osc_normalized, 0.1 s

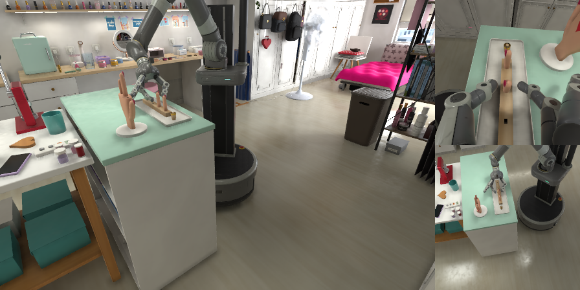R 488 -209 895, 52 48 -71, 71 -71 4, 41, tips 0 -33 176, 30 123 158, 0 31 178, -30 124 157. Camera 1549 259 1238, -87 -15 -48, -16 99 -2

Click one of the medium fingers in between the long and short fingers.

[0.001, 0.002, -0.006, 0.000, 0.000, 0.000, 0.46, 0.000, 0.000, 0.000, 0.000, 0.000, 0.000, 0.000, 0.000, 0.000, 0.000, 0.000, 0.000]
